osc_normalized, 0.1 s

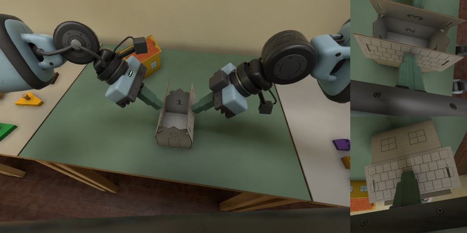R 467 -70 122, 10 62 -78, -99 17 1, 0. L 483 36 123, -10 -63 -77, -99 17 -1, 0. Base. Head -2 55. Camera 218 -3 440, 57 -2 -82, -4 -100 0

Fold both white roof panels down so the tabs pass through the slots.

[-0.002, 0.012, -0.004, -0.005, 0.005, -0.002, 1.00, -0.005, -0.009, -0.003, 0.000, 0.000, 0.000, 0.99, 0.000, 0.000, 0.000, 0.000, 0.000]
